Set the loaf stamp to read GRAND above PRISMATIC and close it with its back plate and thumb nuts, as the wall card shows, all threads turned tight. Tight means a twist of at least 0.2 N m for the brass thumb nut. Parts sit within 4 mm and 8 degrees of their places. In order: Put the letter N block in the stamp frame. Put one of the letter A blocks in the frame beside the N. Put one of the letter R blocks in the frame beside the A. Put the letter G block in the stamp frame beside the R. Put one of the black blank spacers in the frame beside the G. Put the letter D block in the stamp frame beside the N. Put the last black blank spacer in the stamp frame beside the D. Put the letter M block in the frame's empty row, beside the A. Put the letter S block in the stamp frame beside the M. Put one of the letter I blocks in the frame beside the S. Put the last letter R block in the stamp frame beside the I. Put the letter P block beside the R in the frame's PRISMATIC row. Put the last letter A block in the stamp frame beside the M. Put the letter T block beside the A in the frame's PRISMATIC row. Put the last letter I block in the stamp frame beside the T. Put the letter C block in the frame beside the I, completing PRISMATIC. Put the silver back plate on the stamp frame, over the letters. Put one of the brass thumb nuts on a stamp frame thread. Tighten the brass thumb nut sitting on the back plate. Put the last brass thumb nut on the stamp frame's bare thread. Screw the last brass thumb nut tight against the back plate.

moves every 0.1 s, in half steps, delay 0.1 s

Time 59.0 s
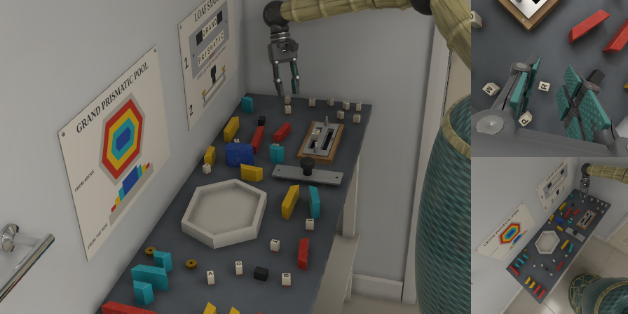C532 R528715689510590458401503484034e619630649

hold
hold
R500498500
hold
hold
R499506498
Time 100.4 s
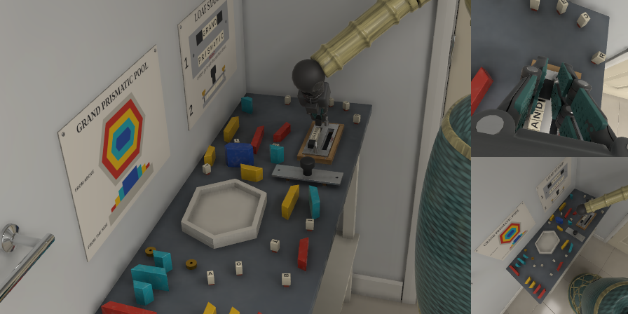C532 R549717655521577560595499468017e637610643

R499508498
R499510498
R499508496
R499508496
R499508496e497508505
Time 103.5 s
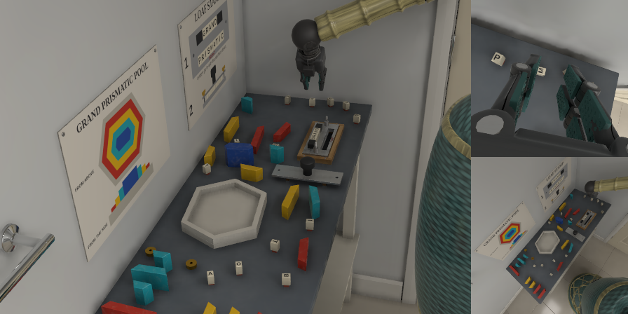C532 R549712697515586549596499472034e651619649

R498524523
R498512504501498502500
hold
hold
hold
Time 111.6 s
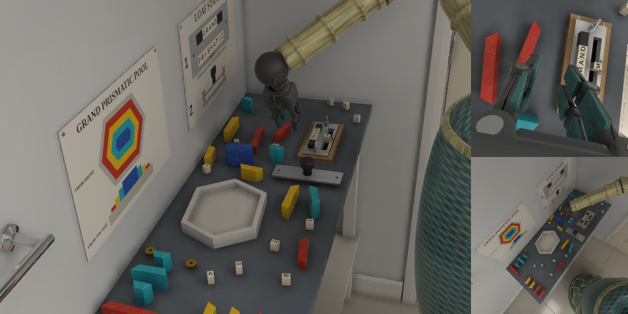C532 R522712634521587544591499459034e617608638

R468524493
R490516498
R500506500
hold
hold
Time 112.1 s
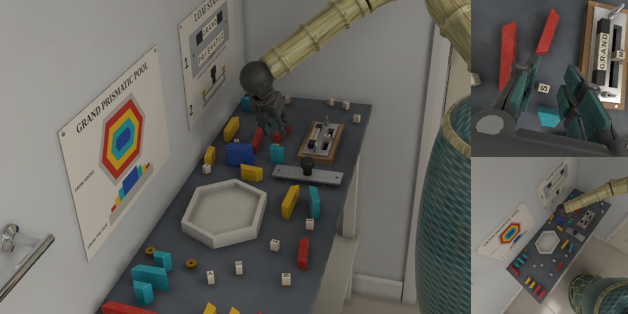C532 R515717633522587544590499457034e606611635

hold
hold
hold
R501502502
hold
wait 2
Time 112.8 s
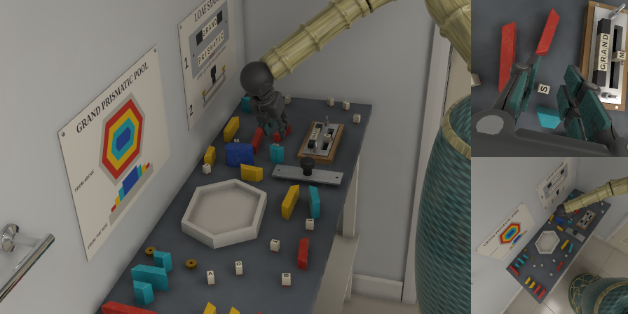C532 R515717633522587544590499457034e606611636

R500504500
R502514499
R502530499e492518507
R499540498e489524509
R500534500
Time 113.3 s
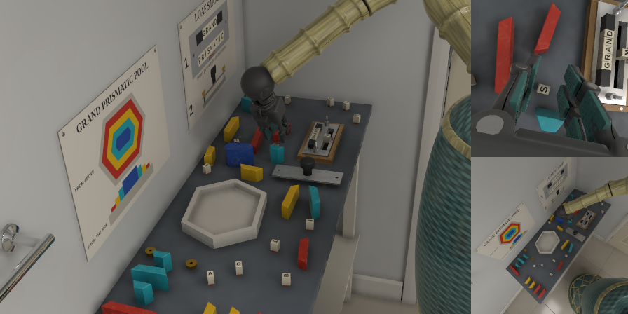C532 R516722633522587544590499457034e605612636

R500518500
R500508497
hold
R500500500
R500498500500500500478
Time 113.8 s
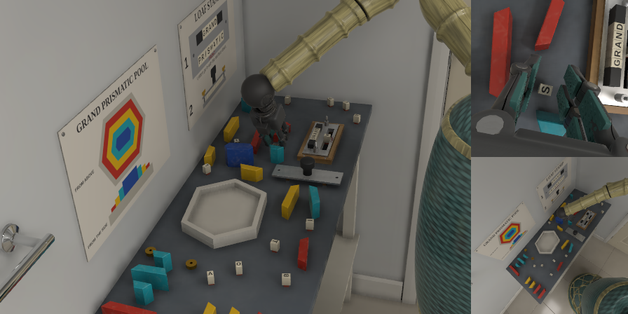C532 R516726633522587544590499457034e603615637

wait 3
R500500500
hold
hold
R500494500
R502482499
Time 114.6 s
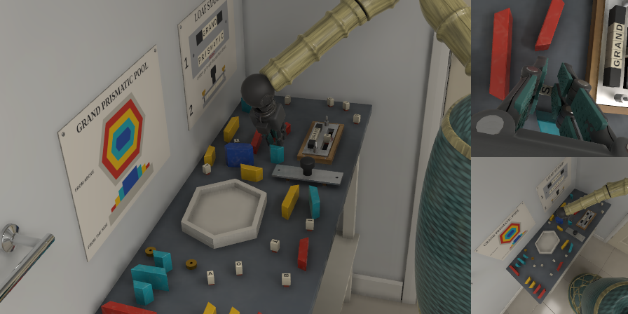C532 R516725633522587544590499457017e603615637

R513458499
R528436502500498500500e547468502
R559426507500494500500e583464510
R590434512499492498500e610464513
R611466515499490498500e622480519
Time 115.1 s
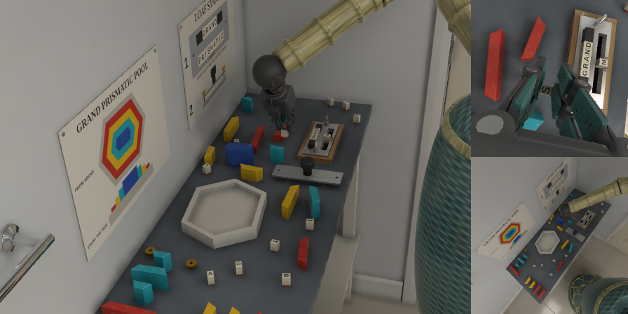C532 R525711634520587545592500460017e614608637

R617500512499490498500e618498522
R603530511500492497500e593514522
R577540510500494497500e567520519
R545534506
R518518500500498500500
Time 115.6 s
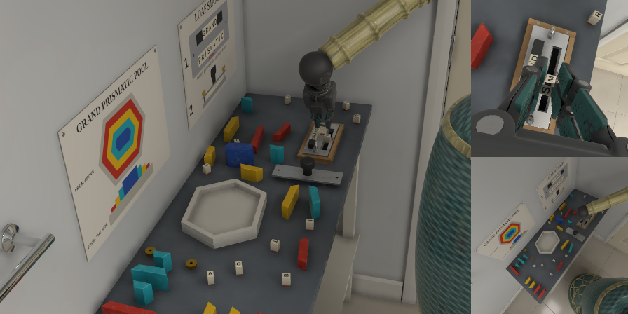C532 R551714638517587546595499467017e642608643

R506508498
hold
hold
hold
hold
hold
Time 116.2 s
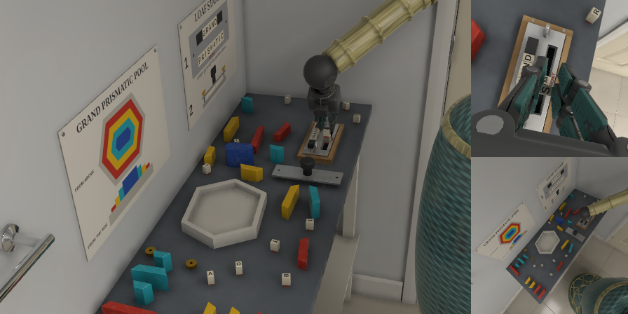C532 R552716638516587546595499468017e644609643

R499498498
hold
hold
R499500498
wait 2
R500502500
R499506498
R499508498
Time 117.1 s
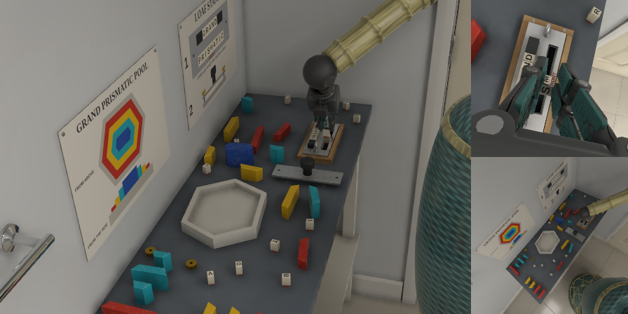C532 R552716638516587546595499468017e644609643

R499508498
R500510500
R500510500
R498508501
R500508503
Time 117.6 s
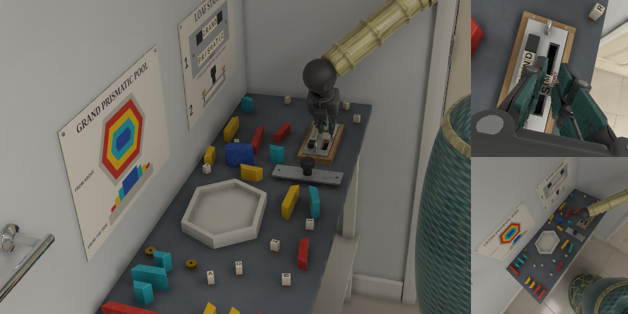C532 R552719638516587546595499468017e643610644

R503508503
R503508503
R501508502
R500510500e497510505
R500510500e497510505
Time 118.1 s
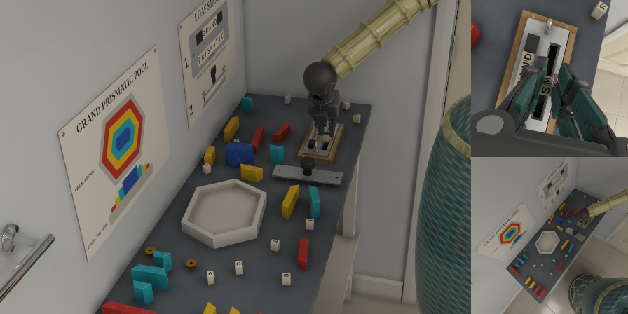C532 R552721638516587546595499468017e642611644

R500510500e497506503
R499508498e496506501
R499508498
R500506500
R500504500
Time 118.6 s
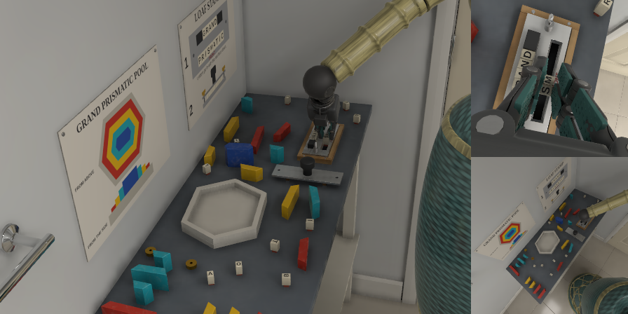C532 R552724638516587546595499468017e642613645

hold
hold
R500500500
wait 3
R499500498500500500510
R499500498500500500508
hold
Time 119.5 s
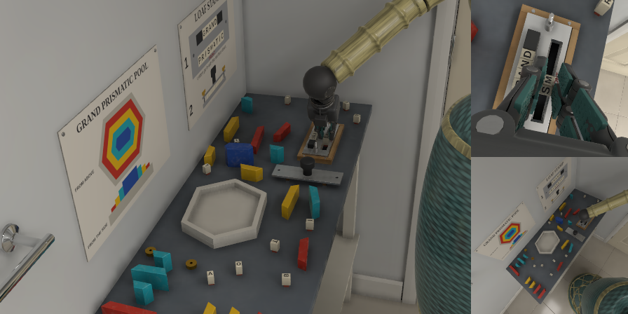C532 R552724638516587546595499468023e642613645

hold
R500496500
R500490500
R499474496
R496450483e508476488
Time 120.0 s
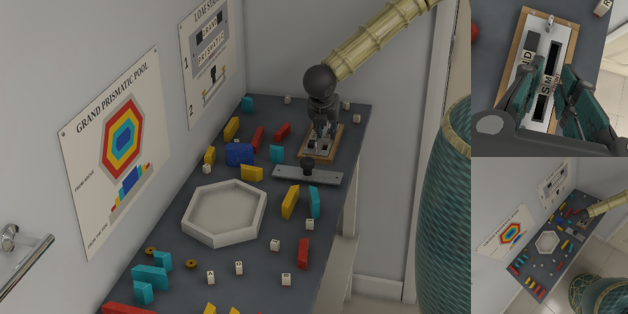C532 R552722638516587546595499468025e642612645

R492440460502498499509e497466481
R483452425504496499500e462462475
R473470396506496498500e430460468
R469488376507494496500e403464462
R470498367507494496500e390468455
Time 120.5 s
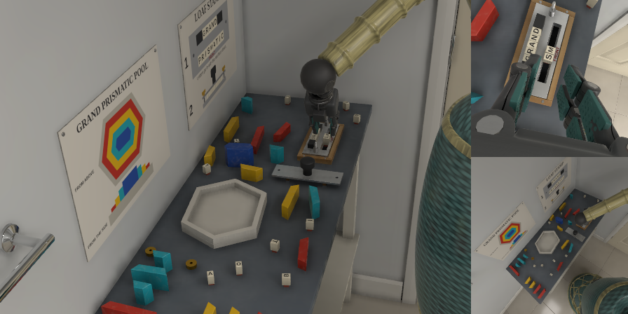C532 R548711620515585550596500471034e635603639

R468500366506494498500e383470448
R468500366506494498500e381472439
R468500366506494498500e380476432
R468500366504494499500e382482425
R468502366504494499500e383486417
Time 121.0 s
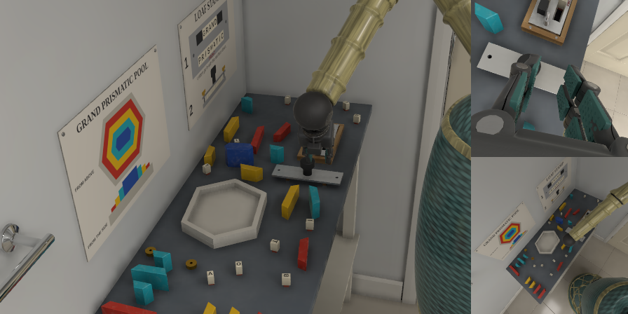C532 R539710583514581557597499477034e604595624

R468502366506494498500e386490408
R468502369506496498500e392496403
R472508379504496499500e403502409
R477522403502496499500e418512423
R485528437502496499500e437518446
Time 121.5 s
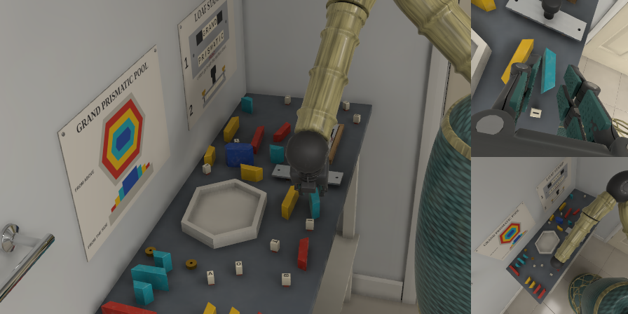C532 R532711549512578562598499482034e574592598

R492526470
R496516490
R500508497
hold
hold
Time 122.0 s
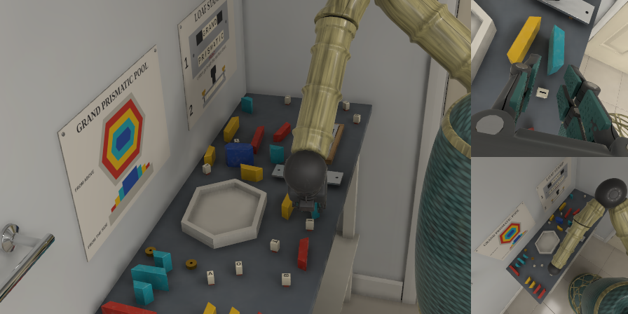C532 R530716543512577563599499483034e564595590

hold
R500506500
R500514500
R500530500
R500540500500502500500e477526498
R500532500e482524500
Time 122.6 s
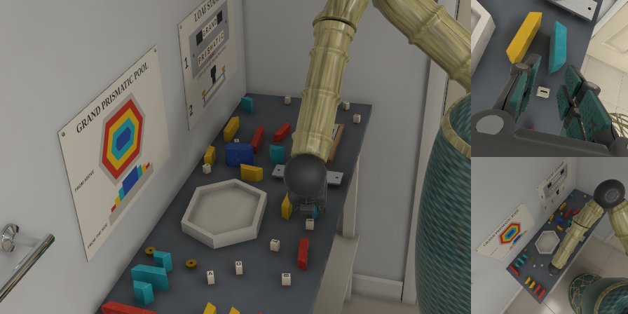C532 R530720543512577562599499483034e562597590

R500520500e490514501
hold
hold
R500500500500500500479
hold
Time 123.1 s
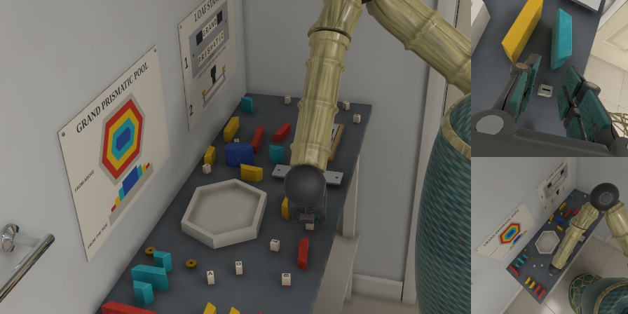C532 R530725543512577562598499482034e559601590

hold
hold
hold
hold
R500490500
R501476502
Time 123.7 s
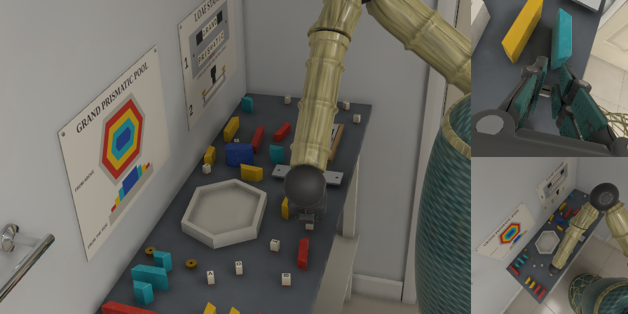C532 R530725543512577562598499482017e559601590

R501450504e530470511
R503428513e550460521
R510424545500502500500e571458539
R518436579500504500500e586464560
R525462611500506500500e595480576
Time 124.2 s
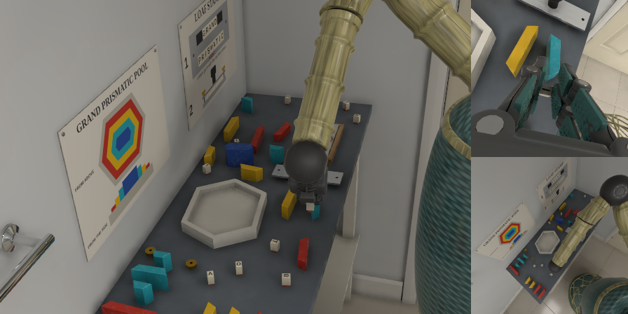C532 R531711547512577562598499482017e571592595

R531486630502506499500e596496583
R531496637502506499500e598506582
R531498637503508500500e599508578
R533500638503508500500e601512571
R533500638502506499500e603516564
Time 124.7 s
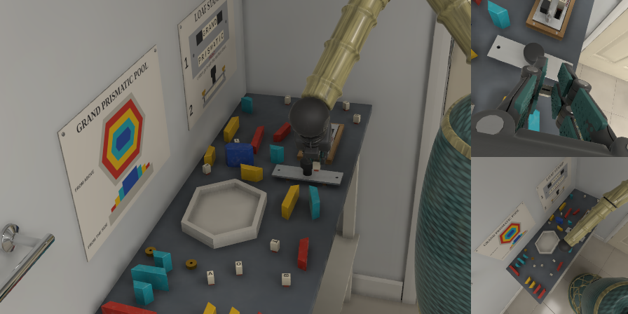C532 R539706582516578561597499476017e598591617

R531500637502506499500e602518560
R531502637503506500500e598520552
R529508634503506500500e589524545
R527518622503506500500e574528539
R520534591e542530530
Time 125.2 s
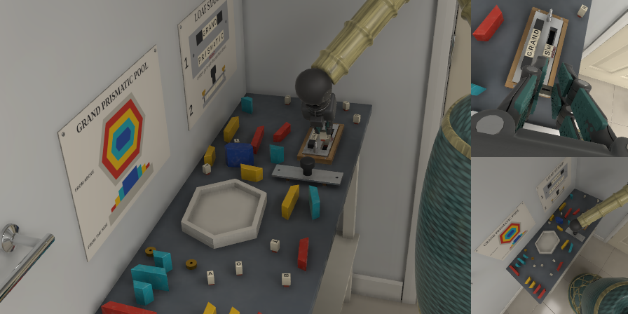C532 R547707619520578560595499470017e625597633

R512544556501502502500e517528522
R504536526e498520513
R501522507e492512507
R499510498
hold
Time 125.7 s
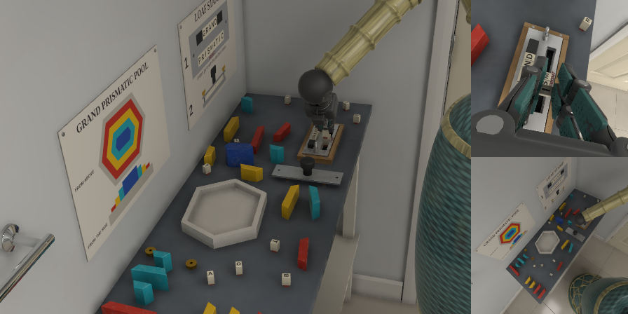C532 R551715634521577560595499468017e631603639

hold
hold
R499504498
R499508498
R499508498
R499508498
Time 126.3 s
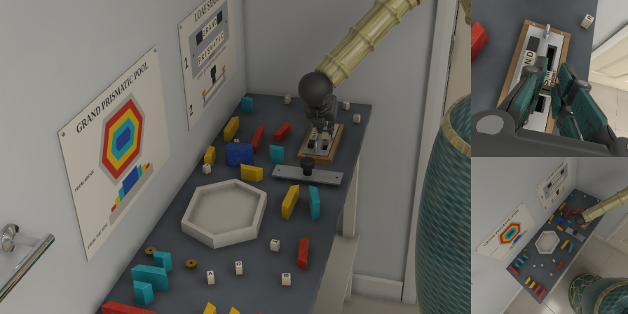C532 R551717634521577560595499468017e630604639

R499510498
R500510500
R500510500
R501508502
R500508503
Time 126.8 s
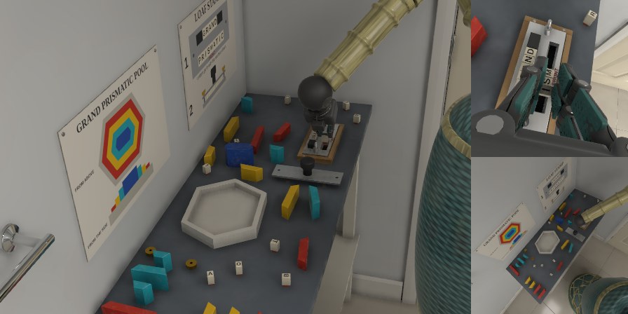C532 R551719634521577560595499468017e628605639

R500508503
R501508502
R500508500e498510504
R500510500e495512504
R500512500e494508502
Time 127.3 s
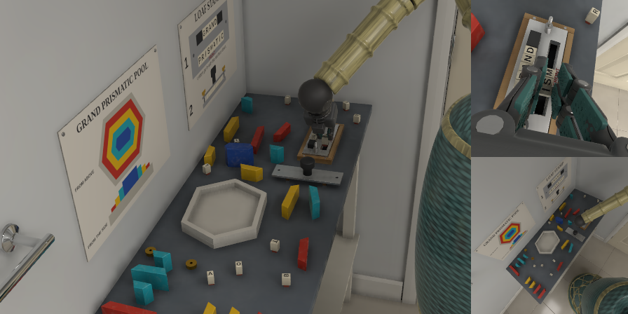C532 R551722634521577560595499468017e628606640

R500500500
hold
hold
hold
hold
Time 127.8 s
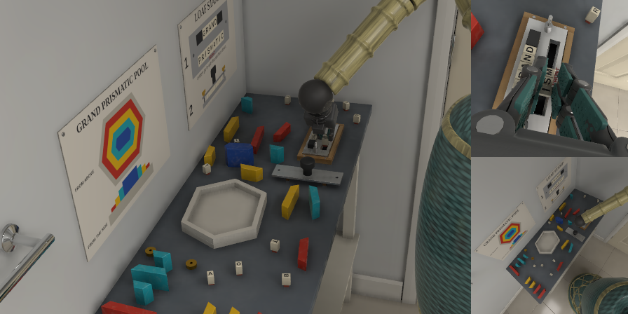C532 R551722634521577560595499468017e628606640

hold
R499498498
R499488498
R499480498
R500484500
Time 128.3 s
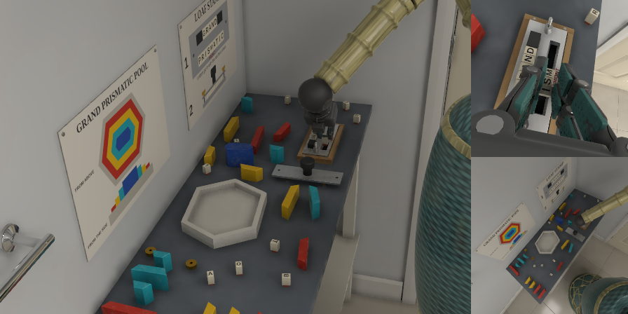C532 R551720634521577560595499468017e628606639

R500494500
hold
hold
hold
R500504500
R500508500
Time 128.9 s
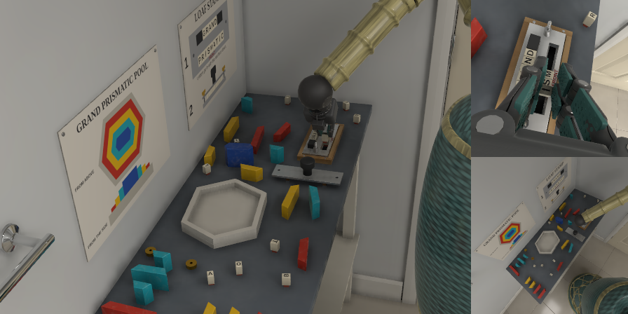C532 R551719634521577560595499468017e629605639

R500510500
R502508499
R500508500
R500510500e497510505
R499510498e497510505
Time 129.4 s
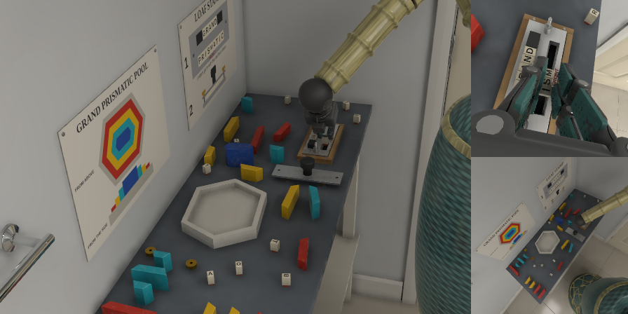C532 R551721634521577560595499468017e628605639

R500500500
hold
hold
R499498498
hold
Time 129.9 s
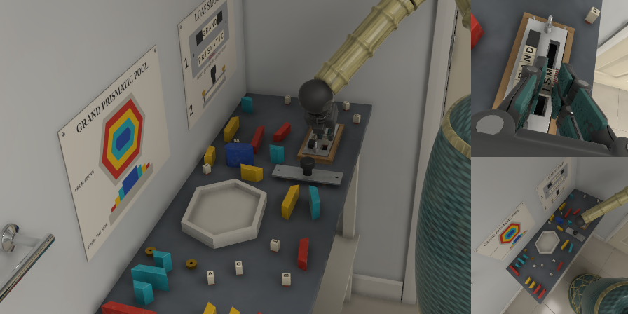C532 R551722634521577560595499468017e628606640

hold
R499488498
R499478498
R500482497
hold
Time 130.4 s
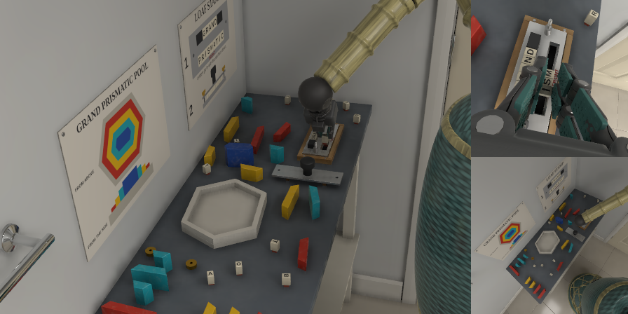C532 R551720634521577560595499468017e629605639

hold
hold
hold
R500500500
R500504503
R501508504
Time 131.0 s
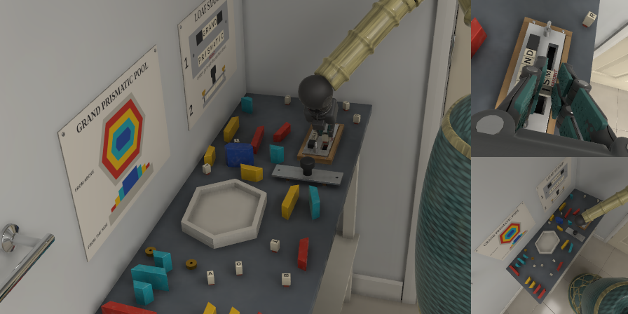C532 R551719634521577560595499468017e629604639

R501510502
R500510500
R499510498
R499510498
R500510497
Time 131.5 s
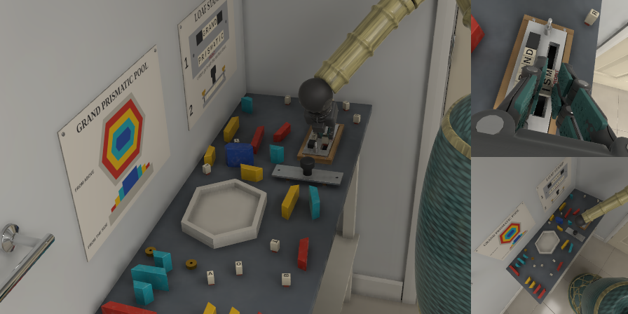C532 R551722635521577560595499468017e628606639

R500512500
R498512501
R499506498
hold
R499502498500500500500
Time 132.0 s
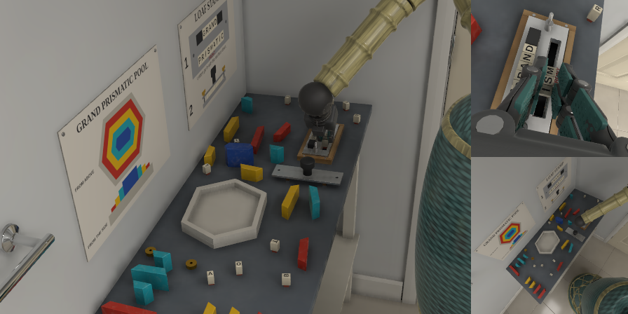C532 R551724635521577560595499468017e626606640

R500502500
hold
R500500500
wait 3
R500500500500500500510
R500500500500500500507
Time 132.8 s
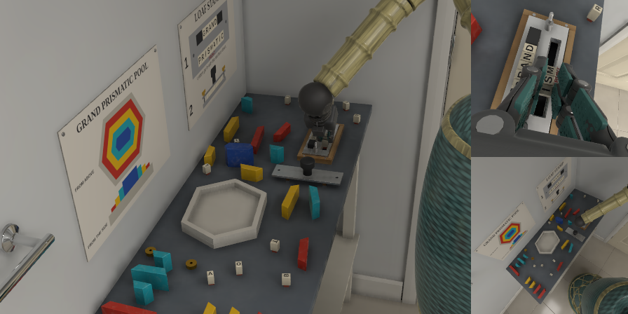C532 R551724635521577560595499468017e626606639

hold
hold
R499496498
R499490498
R503476503
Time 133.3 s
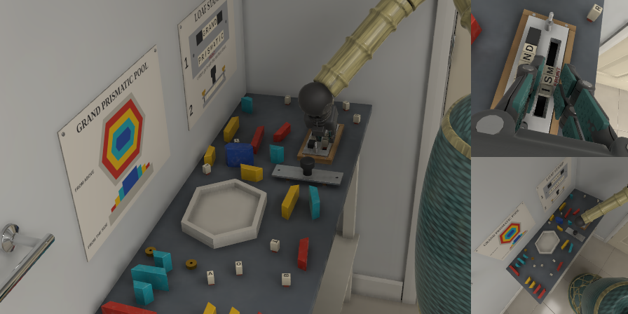C532 R551724635521577560595499468024e627606639

R508454509500502500500e536480495
R520442523496504501510e560482499
R540448550494510502500e589492508
R560466575491514502500e608508515
R572486592488516505500e616526518
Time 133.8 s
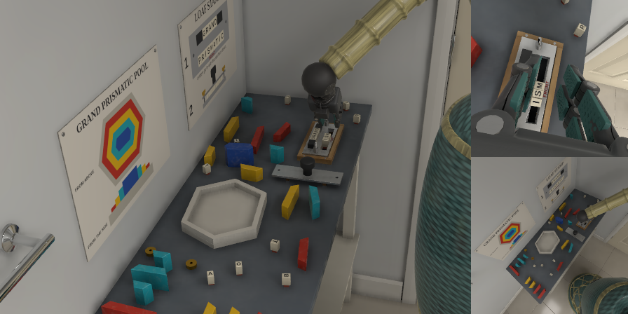C532 R556712641523579557593499464035e640602639

R577496598488518505500e618536517
R577502595488518505500e610542513
R569508586491516505500e591542511
R552520566494512505500e563536509
R532526543497508503500e533528508
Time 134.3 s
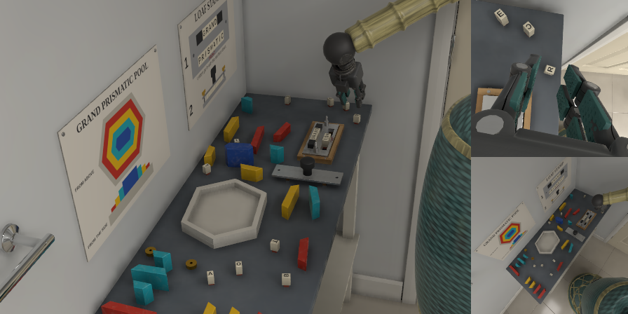C532 R576712666526586544587499450034e670612644

R514522519
R504514505
hold
R500500497500500500500
hold
